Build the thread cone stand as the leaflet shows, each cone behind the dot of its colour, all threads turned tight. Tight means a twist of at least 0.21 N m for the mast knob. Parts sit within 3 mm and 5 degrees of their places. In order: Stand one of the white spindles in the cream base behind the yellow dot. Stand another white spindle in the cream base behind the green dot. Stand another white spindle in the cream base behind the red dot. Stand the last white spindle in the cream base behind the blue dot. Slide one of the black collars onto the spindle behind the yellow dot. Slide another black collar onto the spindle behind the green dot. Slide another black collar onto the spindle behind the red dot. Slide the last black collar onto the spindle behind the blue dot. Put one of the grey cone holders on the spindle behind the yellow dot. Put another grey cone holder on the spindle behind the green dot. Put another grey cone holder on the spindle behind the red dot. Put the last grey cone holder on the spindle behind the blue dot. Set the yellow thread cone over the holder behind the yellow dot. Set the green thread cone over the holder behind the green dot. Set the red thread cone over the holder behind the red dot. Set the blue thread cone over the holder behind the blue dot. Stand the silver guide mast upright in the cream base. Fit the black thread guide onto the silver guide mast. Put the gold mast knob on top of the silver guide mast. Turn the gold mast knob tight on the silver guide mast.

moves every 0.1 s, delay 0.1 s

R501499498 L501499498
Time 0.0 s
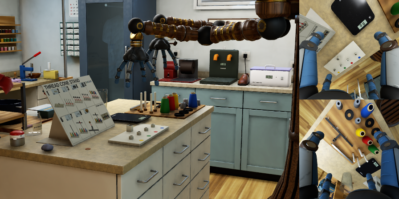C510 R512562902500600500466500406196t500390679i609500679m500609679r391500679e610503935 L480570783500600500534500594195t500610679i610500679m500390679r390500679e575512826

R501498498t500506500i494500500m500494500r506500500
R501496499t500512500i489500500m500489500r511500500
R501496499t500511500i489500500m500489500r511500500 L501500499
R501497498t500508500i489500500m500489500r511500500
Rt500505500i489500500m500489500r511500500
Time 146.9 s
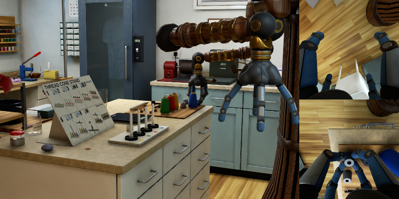C510 R574621928500600500408500462029t500477679i523500678m500525678r475500678e676534910 L582571569500600500518500598195t500610679i610500679m500390679r390500679e518511648

R500475499
R499466497
R498461493e499480506
R496459488e496478507
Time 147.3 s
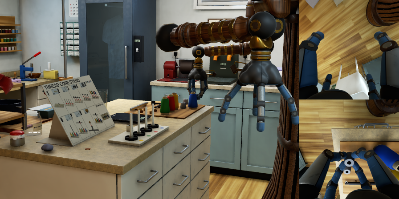C510 R574609928500600500408500462029t500477679i523500678m500525678r475500678e677530911 L582571569500600500518500598195t500610679i610500679m500390679r390500679e517511648

R492461481e492481507
R488466474e488485507
R481471463e481490508
R477478451e473496508
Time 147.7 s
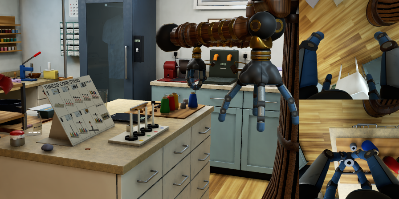C510 R569593918500600500408500462029t500477679i523500678m500525678r475500678e675522914 L582571569500600500518500598195t500610679i610500679m500390679r390500679e517511648

R474486445e467498509
R473493443
R472496442
R472496442
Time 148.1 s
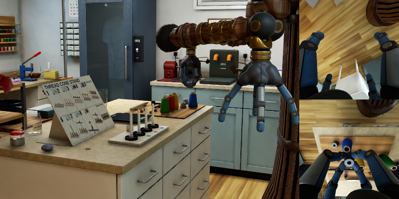C510 R556588891500600501408500462029t500477679i523500678m500525678r475500678e657521918 L582571569500600500518500598195t500610679i610500679m500390679r390500679e517511648

R473497442e449504503
R473497441e446503501
R473497441e441505497
R472497442e438506493
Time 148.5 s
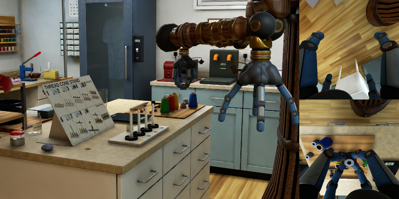C510 R545587868500600500408500462029t500477679i523500678m500525678r475500678e640523918 L582571569500600500518500598195t500610679i610500679m500390679r390500679e517511648

R472497443e437505489
R473497442e438504486
R473497442e438503482
R473496442
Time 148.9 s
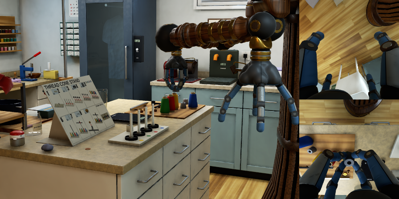C510 R533586842501600500408501462029t500477679i523500678m500525678r475500678e612524914 L582571569500600500518500598195t500610679i610500679m500390679r390500679e518511648

R473496442
R473497443e441503468
R473497443e443499465
R473497443e446499462
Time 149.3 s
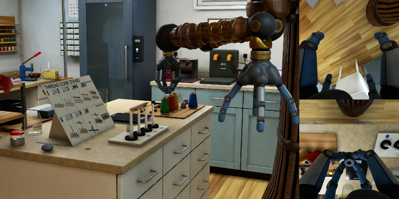C510 R521584816501600500408501462029t500477679i523500678m500525678r475500678e585525901 L582571568500600500518500598195t500610679i610500679m500390679r390500679e518511648

R473497443e449500458
R473496443e453497457
R473496444e456496454
R473497444e459497450
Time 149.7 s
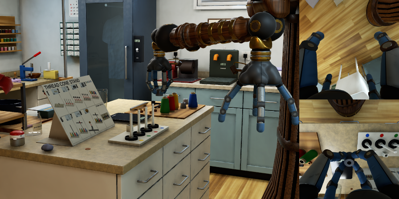C510 R508583790501600500408501462029t500477679i523500678m500525678r475500678e561524883 L582571568500600500518500598195t500610679i610500679m500390679r390500679e518511648

R472497444e463497449
R472496444e466496446
R472496444e470493446
R472496444e473492443
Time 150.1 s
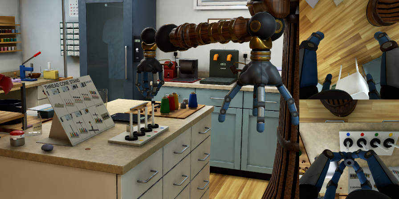C510 R496582764502600500408502462029t500477679i523500678m500525678r475500678e545522859 L582571568500600500518500598195t500610679i610500679m500390679r390500679e518511648

R472496444e477492442
R472496444e480493438
R472496444e484493436
R472496445e488490435
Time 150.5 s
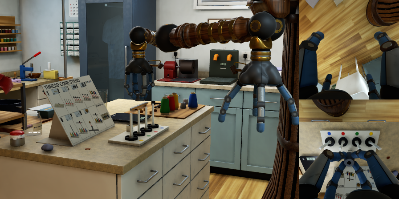C510 R484581738502600500408502462029t500477679i523500678m500525678r475500678e534518833 L582571568500600500518500598195t500610679i610500679m500390679r390500679e518511648

R474496450e493490439
R478497457e497492444
R483503469e500497455
R488509481e502503469
